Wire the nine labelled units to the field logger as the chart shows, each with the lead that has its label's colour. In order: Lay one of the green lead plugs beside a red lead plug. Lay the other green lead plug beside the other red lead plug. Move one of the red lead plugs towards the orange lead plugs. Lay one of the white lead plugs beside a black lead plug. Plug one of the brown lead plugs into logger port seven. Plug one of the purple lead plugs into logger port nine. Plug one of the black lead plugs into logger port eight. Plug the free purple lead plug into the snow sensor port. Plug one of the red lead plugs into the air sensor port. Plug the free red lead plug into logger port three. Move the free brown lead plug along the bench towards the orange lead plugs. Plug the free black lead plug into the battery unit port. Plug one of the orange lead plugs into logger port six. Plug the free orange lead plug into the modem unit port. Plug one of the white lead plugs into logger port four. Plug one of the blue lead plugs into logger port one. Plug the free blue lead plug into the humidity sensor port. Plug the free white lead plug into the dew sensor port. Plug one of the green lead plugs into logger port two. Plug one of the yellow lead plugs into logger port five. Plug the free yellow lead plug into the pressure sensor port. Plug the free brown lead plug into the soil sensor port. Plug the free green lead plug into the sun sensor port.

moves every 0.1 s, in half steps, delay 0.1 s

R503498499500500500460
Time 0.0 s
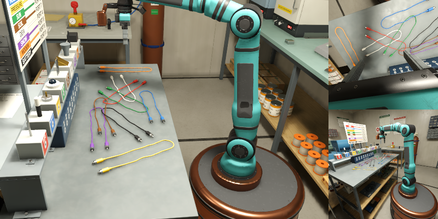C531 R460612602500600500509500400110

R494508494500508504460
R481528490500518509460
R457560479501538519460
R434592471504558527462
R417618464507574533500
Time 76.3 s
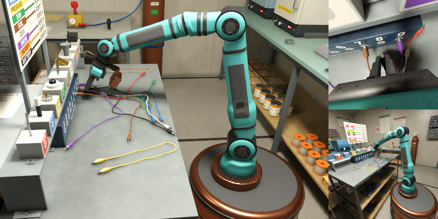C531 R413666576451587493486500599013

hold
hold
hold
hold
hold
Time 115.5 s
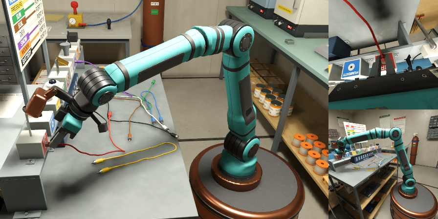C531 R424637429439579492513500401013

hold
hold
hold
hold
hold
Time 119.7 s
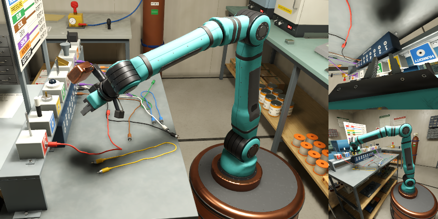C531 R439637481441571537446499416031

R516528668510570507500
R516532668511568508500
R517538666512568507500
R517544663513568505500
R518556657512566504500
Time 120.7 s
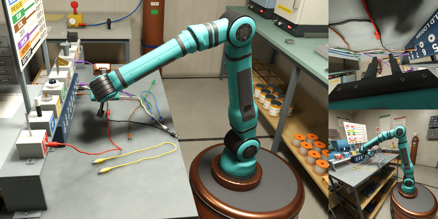C531 R444660541489560579401500486031

R504532509
R503514504
hold
hold
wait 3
R501498498
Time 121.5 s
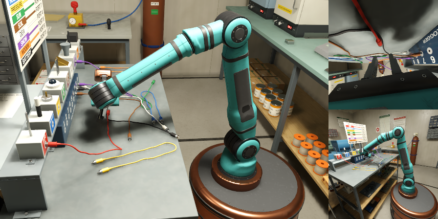C531 R445666543491560580401500489031

hold
hold
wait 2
R505512503503506499500
R509526505504512500500
R511540506504516500500
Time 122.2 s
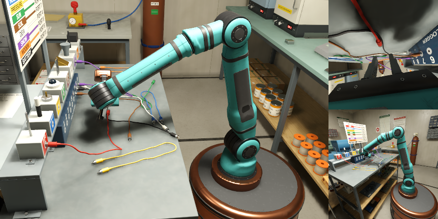C531 R445666543492559580401500490031

R509544505504514500500
R507540504
R505530503
R508516502
R514506503
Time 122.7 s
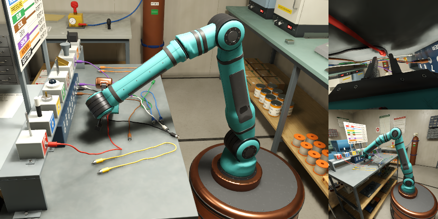C531 R446675544498557582400500498031

R521500502
R529498502
R527500501
R521502502
R512504502
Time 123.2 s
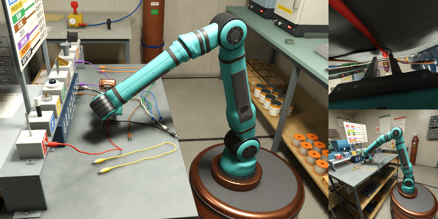C531 R450676544498557582400500498031

R508504502
hold
hold
R502500501
R502500501500500500469
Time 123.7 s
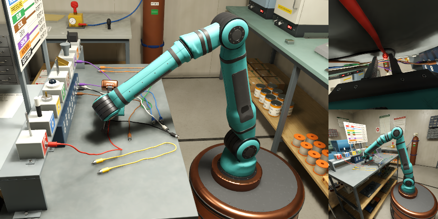C531 R452677544498557582400500498031

hold
hold
hold
hold
hold
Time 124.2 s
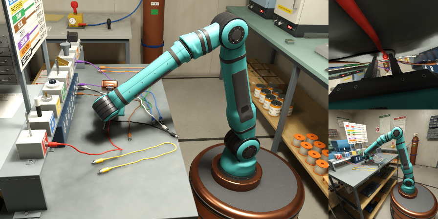C531 R452677544499557582400500498031

hold
hold
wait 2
R500474500498496499500
R496450495499488497500
R484428480499464493500
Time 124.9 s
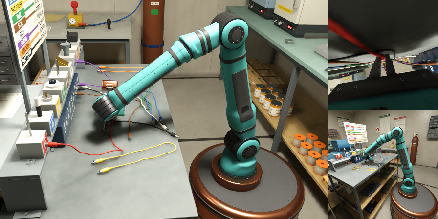C531 R452677544498557582400500498013

R472426464502438488500
R462440452504416484500
R459460446505406482500
R455480444507402483500
R454490441511400483500
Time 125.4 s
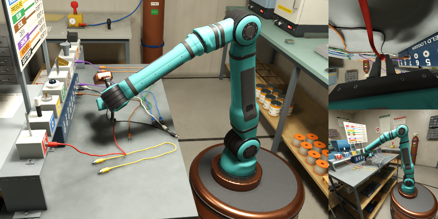C531 R446664537470557576410510457013

R454496441514400487500
R454498441516400488500
R448498440515400490500
R441500441516402491500
R430504444516410495500
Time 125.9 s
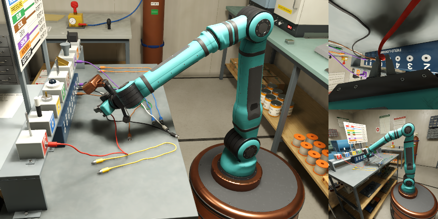C531 R437663526434557549456524414013

R422510451514424499500
R428512466509448500500
R441510479504470500500
R465504490
hold
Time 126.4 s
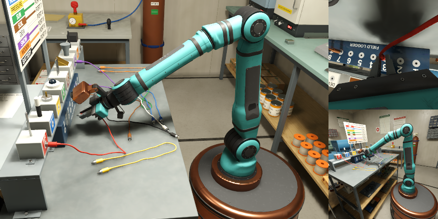C531 R421665515418556513509534407013

hold
hold
hold
R493498501500498504500
R487498500498496508500
R480500499498496508500
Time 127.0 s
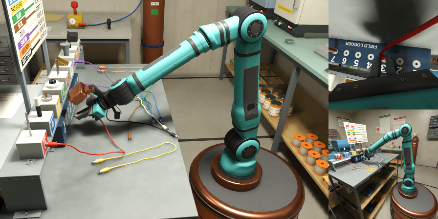C531 R418665514418555511511535407013

R482500499
R483498498
R483498498
R483496498
R482498499
